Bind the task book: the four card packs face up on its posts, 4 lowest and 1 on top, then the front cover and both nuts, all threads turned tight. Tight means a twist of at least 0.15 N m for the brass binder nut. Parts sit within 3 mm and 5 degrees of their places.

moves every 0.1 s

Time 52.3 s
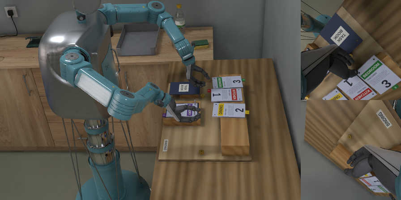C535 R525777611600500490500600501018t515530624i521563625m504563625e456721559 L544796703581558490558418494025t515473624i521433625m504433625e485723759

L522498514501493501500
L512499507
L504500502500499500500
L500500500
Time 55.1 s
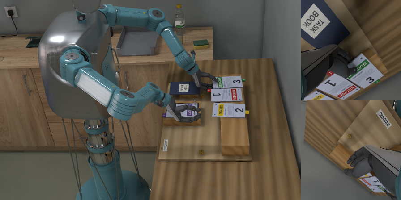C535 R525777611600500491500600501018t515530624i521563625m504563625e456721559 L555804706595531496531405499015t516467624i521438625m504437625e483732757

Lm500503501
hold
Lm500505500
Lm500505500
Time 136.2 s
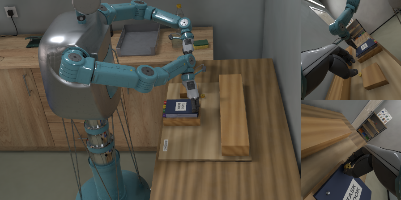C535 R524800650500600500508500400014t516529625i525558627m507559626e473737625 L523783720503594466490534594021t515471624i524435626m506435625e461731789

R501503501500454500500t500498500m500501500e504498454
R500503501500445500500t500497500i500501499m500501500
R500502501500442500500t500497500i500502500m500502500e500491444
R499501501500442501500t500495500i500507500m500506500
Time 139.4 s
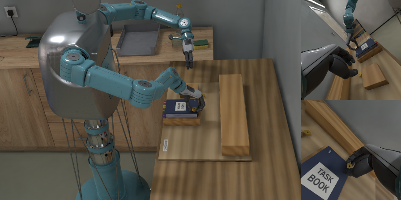C535 R524801651500600500600500494018t515530625i524562626m506564625e472730587 L523783720503594466490534594021t515471624i524435626m506435625e461731789

R500500499500444500500t500502499m500495500
R501500498501453500500t499506498i500496499m500497499
R502500498501477500500t499512496i499492498m500495497
R502500499501505500500t500518494i499490497m500493496e500500501
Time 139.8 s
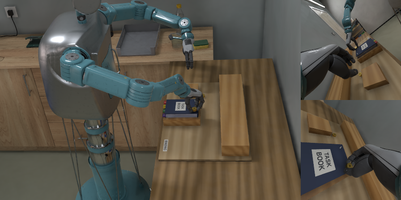C535 R524801651500600500586500551015t517532624i524561626m506562625e470724579 L523783720503594466490534594021t515471624i524435626m506435625e461731789

R502500499500532500500
R502500499500550500500e504520520
R502499499500557499500
R502499499500558499500e509518540
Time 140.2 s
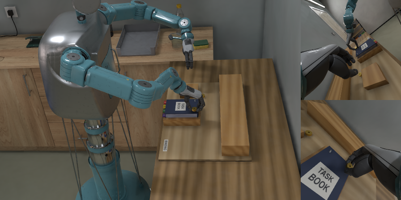C535 R524801651500600501599500485014t516532624i525559625m506562625e472730587 L523783720503594466490534594021t515471624i524435626m506435625e461731789

R502499498500558500500
R501499498499558500500e506514551
R501499498499558500500
R501499498499557500500
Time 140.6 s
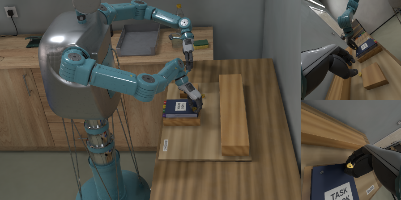C535 R525801651500600501564501423014t515532624i524559625m506562625e474737607 L523783720503594466490534594021t515471624i524435626m506435625e461731789

R500499498499553500500
R500499499499548500500
R499499499499532500500
R499499499500514500500
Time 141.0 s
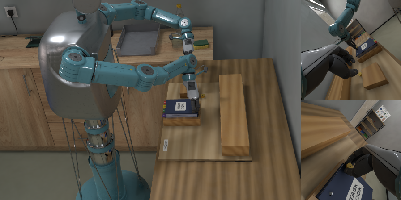C535 R525801651500600500501500400014t515532624i525559625m506562625e472738628 L523783720503594466490534594021t515471624i524435626m506435625e461731789

hold
hold
hold
R500500500500500500500t503517495i498493498m499492497
hold
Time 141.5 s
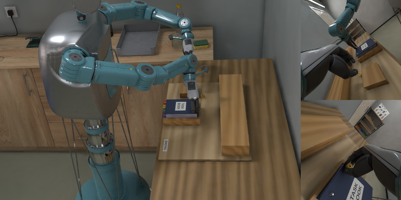C535 R525801651500600501499501400014t515532624i525559625m506562625e472738629 L523783720503594466490534594021t515471624i524435626m506435625e461731789

hold
hold
R500500500500500500500
hold
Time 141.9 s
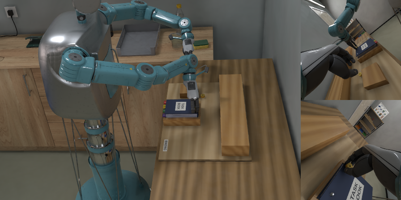C535 R525801651500600500498500400014t516533624i524560625m506562625e472737629 L523783720503594466490534594021t515471624i524435626m506435625e461731789

hold
hold
R500499499500493500500t501513496i498493498m500494498
R500499499500485500500t500505499i499497499m500498499e505499479
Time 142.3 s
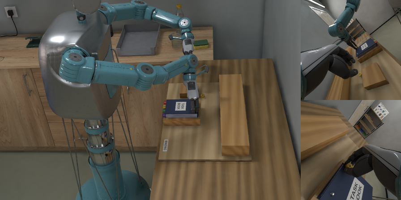C535 R525801651500600500499500400014t516533624i524560626m506562625e472738628 L523783720503594466490534594021t515471624i524435626m506435625e461731789

R500500499500469500500t500499500i500501500m500501500
R500500499500454500500
R499500499500446500500t500499500i500502500m500502500e503493444
R499500499500443500500t499499500i500502500m500503500
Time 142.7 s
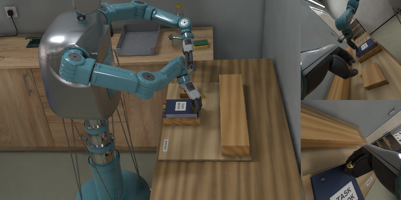C535 R525801651501600500555500417018t517530625i524562626m506564625e474737610 L523783720503594466490534594021t515471624i524435626m506435625e461731789

R500500499500442500500t499496499i500506500m500506500
R500500499500442501500t498502499i500497500m501498500
R500500499500442501500i500494499m501495500
R500500500501442500500t499501500i500494500m500495500e490483457
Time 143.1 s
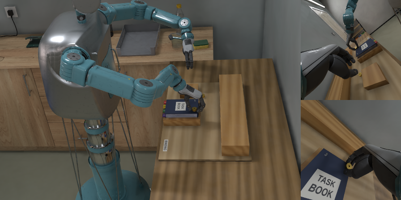C535 R524801650500600499599500485019t516529624i524562626m507564625e472732589 L523783720503594466490534594021t515471624i524435626m506435625e461731789

R500500500501442500500i500499500m500495500
R500500500501445500500t500502500i499498500m500499500
R501500499501466500500t500509498i499495498m500497499
R501500500501493500500t501515496i498491497m500495497
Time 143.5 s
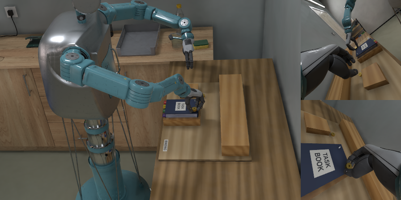C535 R524801650500600500586500552017t516530624i524562626m506561625e470724579 L523783720503594466490534594021t515471624i524435626m506435625e461730789

R500500500500522500500e501509505
R500500500500544500500t501510497i498493497m500497498
R501500500500555499500t502510497e506520527
R501499500500558499500t503512496i499492497m499495498
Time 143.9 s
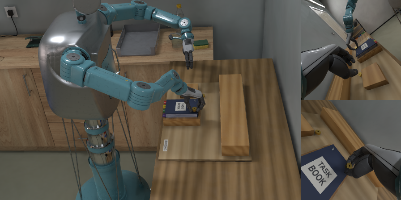C535 R524801650499600500600501504015t514531624i524561625m507561624e471730585 L523783720503594466490534594021t515471624i524435626m506435625e461731789

R501499500500559499500t503514496i499491498e509517546
R501499500500559500500
R501499500499558500500
R500499500499558500500t504515496i498491497e502509556
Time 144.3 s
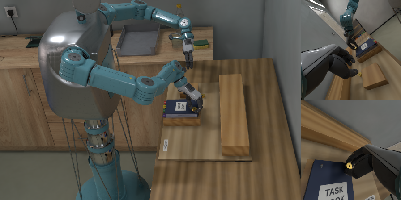C535 R525801650500600501570501428014t514531624i525560626m506560624e473738605 L523783720503594466490534594021t515471624i524435626m506435625e461731789

R500499500499555500500
R500500500500551500500e499495554
R500500500500537500500t502508497i499495498m500498499
R500499500500514500500t500501500i500499500m500499500
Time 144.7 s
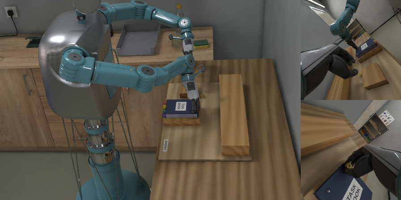C535 R524801651500600500507500400014t514531624i525561626m506560624e473737626 L523783720503594466490534594021t515471624i524435626m506435625e461730789

R500499500500488500500t500499500i500501500m500501500
R501499499500464499500t500498500i500501500m500502500e506499460
R500500499500450499500t500498500i500502500m500502500
R499500499500444500500t500497500i500503500m500503500
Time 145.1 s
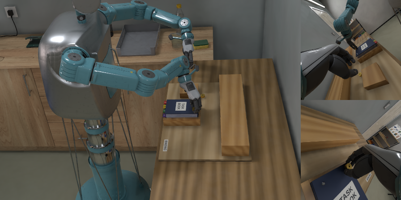C535 R525800650501600500545500411019t514528624i525562626m506562625e474736613 L523783720503594466490534594021t515471624i524435626m506435625e461731789

R500501500500443501500t500495500i499508500m500506500e500487447
R500500500500443500500i499506499
R500500500500443500500t501506500i499493499m501497500
R500500500500442500500t501506500i500494500m501496501e491482455
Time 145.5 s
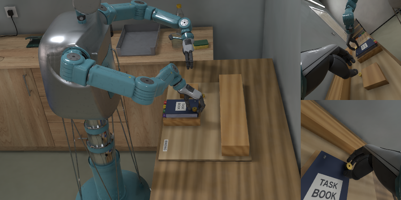C535 R524801651500600500596500473027t514525624i524567625m506567625e473731592 L523783720503594466490534594021t515471624i524435626m506435625e461731789

R500500500500442500500t501506500
R500500500500444501500t500505500m500496500e494477472
R500500500501453501500t500499500m500495500
R501499500502477500500t500504499i499495499m500497499
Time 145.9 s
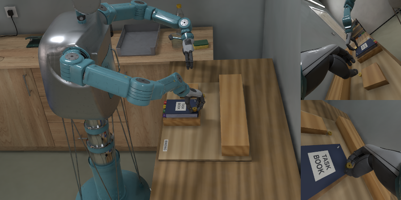C535 R524801650500600499588501548017t515531625i524563626m507563626e471722580 L523783720503594466490534594021t515471624i524435626m506435625e461731789

R500500501501505500500t501509497i499493498m500495498
R499500501500532500500t501516495i498491497m499494497e501515509
R500500501500550500500m499494497
R501500500500558499500t503514496m499493497e508520532
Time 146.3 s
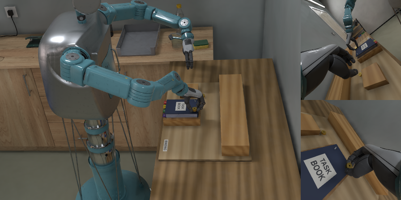C535 R524801651499600500599501517014t514532624i524561625m506562625e471727583 L523783720503594466490534594021t515471624i524435626m506435625e461731789

R501499500500559499500
R501499500500559500500
R501499499500559500500e506515551
R501499499499559500500
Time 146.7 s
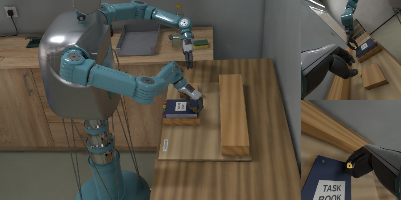C535 R524801651499600501585501447014t514532624i524561625m506561625e474734601 L523783720503594466490534594021t515471624i524435626m506435625e461731789

R501499500499558500500
R501499500499553500500
R500499500499548500500
R499499500499532499500
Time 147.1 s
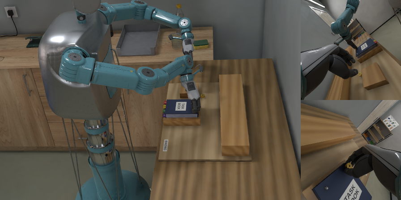C535 R525801651500600501513501401014t514532624i524561625m506561625e473737624 L523783720503594466490534594021t515471624i524435626m506435625e461731789

R499499499499514499500
hold
hold
hold
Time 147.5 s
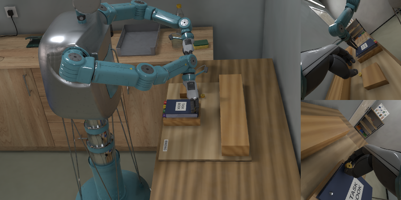C535 R524801651500600500500500400014t515532624i524561625m506560625e472737628 L523783720503594466490534594021t515471624i524435626m506435625e461731789

R500500499500495500500t501509498i499495499m500497499
R500500499500487500500t500501500i500499500m500499500e504499484
R501499499500471500500t500499500i500501500m500501500
R501499499500455500500t500499500i500501500m500502500
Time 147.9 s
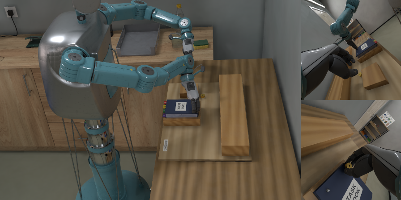C535 R524801651500600500520500402016t515530625i524562626m505561625e473737621 L523783720503594466490534594021t515471624i524435626m506435625e461731789

R501500500500446500500t500499500i500502500m500503500
R500500500500443500500t500498500i500503500m500503500e501488446
R499500499500442501500t499495500i500506500m500505500
R499500499500442501500t499501500i500496500m501498500
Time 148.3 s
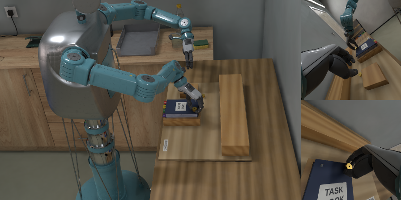C535 R525800650500600500584500446022t515528625i524565626m505565625e474733599 L523783720503594466490534594021t515471624i524435626m506435625e461730789

R500501500500442500500t500502500i500494500m501495500e492483453
R500500501501442500500t500503500i500494500m501495500
R500500500501443500500m500495500e493479467
R499501500501445501500t500503499i499497499m500499499
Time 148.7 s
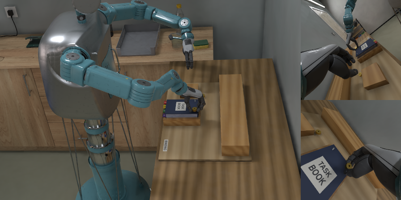C535 R524801650500600499599500516018t515529625i524562626m506561626e471726582 L523783720503594466490534594021t515471624i524435626m506435625e461731789

R500500501501466500500t501508498i499494498m500497498
R500500501501494500500t501514496i498491497m500494497
R499500501500523500500t501515496i498491497
R500500501500544500500t501511497i499493498m500496499e503519516
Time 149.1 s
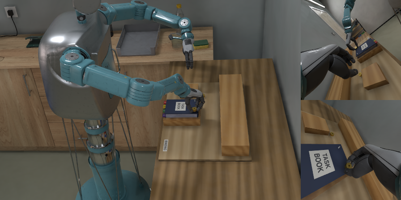C535 R524801650500600500588500547015t515531624i524561626m506560625e471724580 L523783720503594466490534594021t515471624i524435626m506435625e461731789

R501500500500555500500t502512497i499492498m500495498
R501499500500559500500t503513496i498491497m499494497e509518538
R501499500500559499500t504515495m499493497
R501499500499559499500
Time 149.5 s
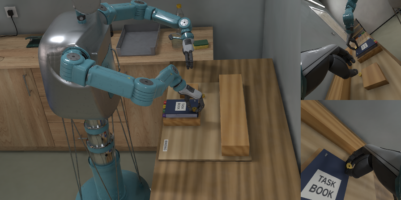C535 R524801650500600501593501463014t513531624i524560625m506560625e473732594 L523783720503594466490534594021t515471624i524435626m506435625e461731789

R501499500499559500500e504514554
R501499500500559500500t504516495
R500499500499555499500
R500499500499551500500
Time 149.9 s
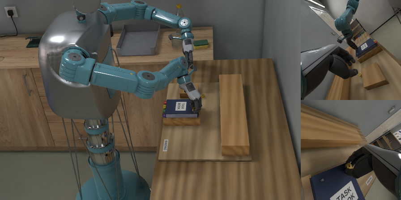C535 R524801651500600501537501407014t514531624i524560625m506559625e474738616 L523783720503594466490534594021t515471624i524435626m506435625e461731789

R500499500499538500500t503509498i499495499m500497499
R499499500500515500500t500501500i500499500m500499500
R500499500500488499500t500499500i500501500m500501500e503498485
R501499499500465499500t500498500i500501500m500501500
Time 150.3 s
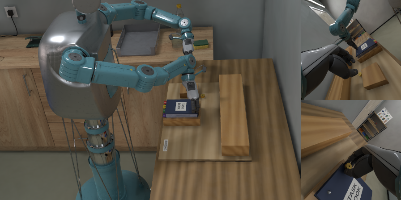C535 R524801651500600500507500400015t514530624i524561626m506560625e473737624 L523783720503594466490534594021t515471624i524435626m506435625e461730789

R500500500500450500500t500498499i500502499m500502499
R500500500500444501500t500498500i500503500m500502500e503492445
R500500500500443500500t500495500i500507500m500507500
R499500499500443500500t501496500
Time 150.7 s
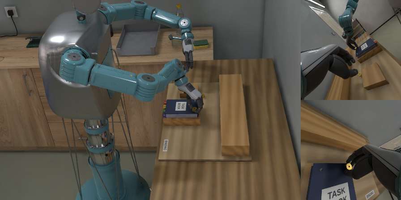C535 R525800651500600500577500437022t514527624i524564626m506564625e474735602 L523783720503594466490534594021t515471624i524435626m506435625e461731789

R499500500500443500500t501506500i500494499m501496500e493483450
R499500500500443500500t501506500i500494499m501496500
R500500500500443501500i500494500e491480462
R500501500500443501500t501505500i499500500m500495500
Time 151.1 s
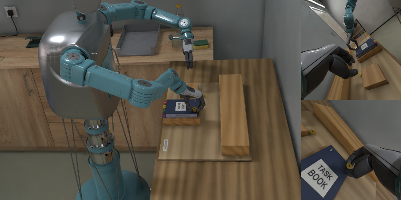C535 R524801650500600499600500504018t515530624i525563625m506563625e471728584 L523783720503594466490534594021t515471624i524435626m506435625e461730789

R500500500501453500500m500500501e498478483
R501499500502478500500t500501500i499498500m500499500
R501500500501506501500t500506498i499494499m500497498
R500500501500532501500t500512496i499491497m500494496
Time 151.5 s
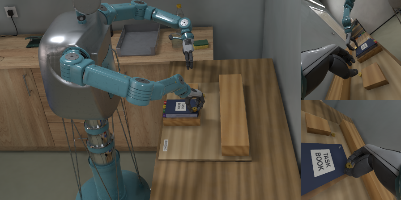C535 R524801650500600500586500551018t516530625i524563626m506563626e471723580 L523783720503594466490534594021t515471624i524435626m506435625e461731789

R500500501500549500500t501515495i499491497m499493497e504521521
R501500500500557499500t502515495i499491497m499491496
R501499500500559499500m499491497
R501499499500559499500e508517547
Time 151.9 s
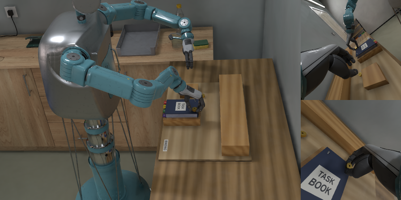C535 R524801651500600501597501475014t514532624i524560625m506562625e473732591 L523783720503594466490534594021t515471624i524435626m506435625e461731789

R501499499499559500500m500492497
R501499500499558500500
R500499500499556500500e501509555
R500499500499553500500
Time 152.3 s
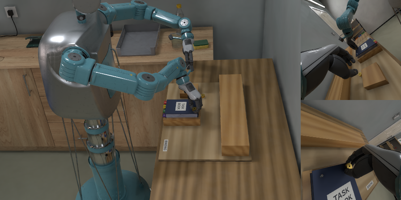C535 R524801651500600501546501411014t514531624i524559625m506561625e474737613 L523783720503594466490534594021t515471624i524435626m506435625e461731789

R500499500500548500500
R499499500500532499500
R499499500499514500500
hold
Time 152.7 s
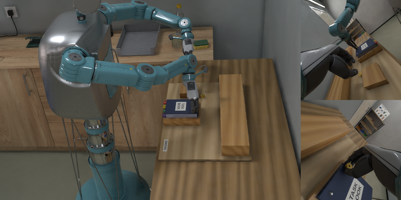C535 R524801651500600500501500400014t514531624i524560625m506561625e472737628 L523783720503594466490534594021t515471624i524435626m506435625e461731789

Rt503512497i499495499m500494498
Rt503511497i499496499
hold
hold
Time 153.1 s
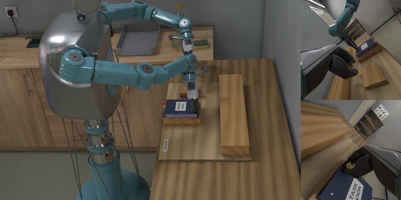C535 R524801651500600500500500400015t514531624i524560626m507562626e472737629 L523783720503594466490534594021t515471624i524435626m506435625e461731789

R501499499
hold
hold
R500499499500495499500t502510498i499496499m499495498
R501499499500488499500t501504499i500498499m500498499
